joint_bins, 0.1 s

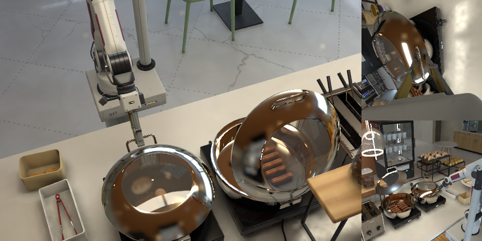R joints 2 -2 129 2 19 87, 490 -14 221, 55 -1 -83, -83 -1 -55, 27. Camera 1410 -172 1390, -62 21 -76, 35 94 -2

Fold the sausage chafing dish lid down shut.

128 126 128 128 130 128 47
